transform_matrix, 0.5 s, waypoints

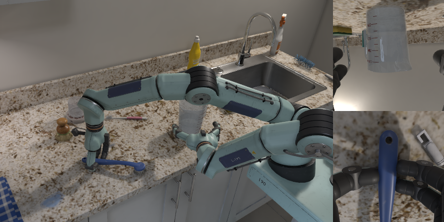R 661 -580 9, -2 -3 -100, -70 -71 3, 19, tips 0 -23 158, 15 18 160, -15 19 160. L 284 -472 108, -49 -83 -26, 86 -50 0, 140, tips 0 82 176, 15 -81 178, -15 -81 178. Camera 1007 270 897, -50 -65 -57, -82 56 8
right matrix: 0.712 -0.702 -0.021 0.661 -0.703 -0.711 -0.027 -0.580 0.004 0.034 -0.999 0.009; gripper: 0.019; thumb: 0.000 -0.023 0.158; index: 0.015 0.018 0.160; middle: -0.015 0.019 0.160
left matrix: 0.128 0.864 -0.487 0.284 0.224 -0.504 -0.834 -0.472 -0.966 -0.002 -0.258 0.108; gripper: 0.140; thumb: 0.000 0.082 0.176; index: 0.015 -0.081 0.178; middle: -0.015 -0.081 0.178

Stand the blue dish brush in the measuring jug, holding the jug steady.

right matrix: 0.735 -0.678 0.013 0.634 -0.677 -0.735 -0.021 -0.576 0.024 0.006 -1.000 0.087; gripper: 0.004; thumb: 0.000 -0.012 0.153; index: 0.015 0.008 0.156; middle: -0.015 0.008 0.156
left matrix: 0.129 0.864 -0.487 0.240 0.224 -0.504 -0.834 -0.544 -0.966 -0.001 -0.258 0.086; thumb: 0.000 0.080 0.176; index: 0.015 -0.080 0.179; middle: -0.015 -0.080 0.179
